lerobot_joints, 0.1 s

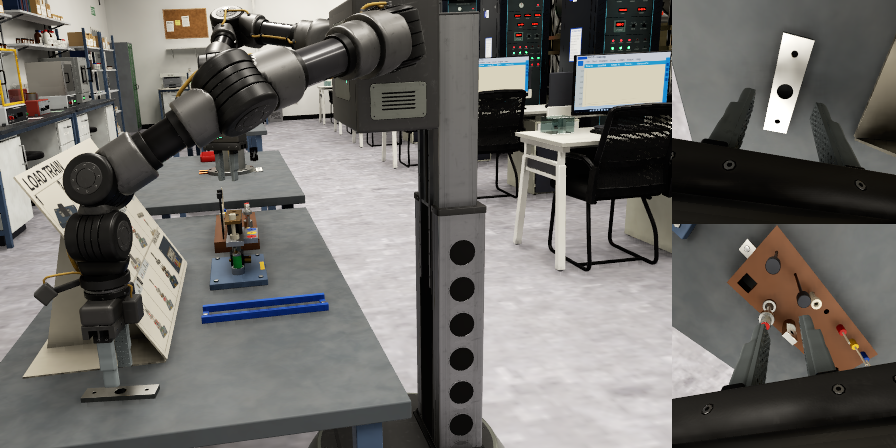R joints 106 36 -125 126 -62 -4 -67, 417 -258 953, 0 1 -100, 88 -47 -1, 30. L joints 79 40 -121 45 -55 19 -83, 576 538 806, 0 1 -100, -11 -99 -1, 55. Torso joints 793. Base. Camera 351 1436 1242, -13 -96 -25, -99 14 -5
{"right_j1.pos": 105.9, "right_j2.pos": 36.2, "right_j3.pos": -125.0, "right_j4.pos": 126.4, "right_j5.pos": -61.7, "right_j6.pos": -3.8, "right_j7.pos": -66.5, "right_grip.pos": 27, "left_j1.pos": 78.7, "left_j2.pos": 40.1, "left_j3.pos": -121.2, "left_j4.pos": 44.7, "left_j5.pos": -55.0, "left_j6.pos": 18.9, "left_j7.pos": -83.1, "left_grip.pos": 50, "t1.pos": 793.5, "forward.pos": 0.0, "left.pos": 0.0, "turn_left.pos": 0.0}

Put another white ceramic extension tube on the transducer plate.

{"right_j1.pos": 100.1, "right_j2.pos": 40.2, "right_j3.pos": -124.4, "right_j4.pos": 119.2, "right_j5.pos": -61.8, "right_j6.pos": -6.4, "right_j7.pos": -85.1, "right_grip.pos": 27, "left_j1.pos": 78.5, "left_j2.pos": 40.0, "left_j3.pos": -121.2, "left_j4.pos": 44.4, "left_j5.pos": -54.9, "left_j6.pos": 19.1, "left_j7.pos": -83.2, "left_grip.pos": 50, "t1.pos": 794.3, "forward.pos": 0.0, "left.pos": 0.0, "turn_left.pos": 0.0}
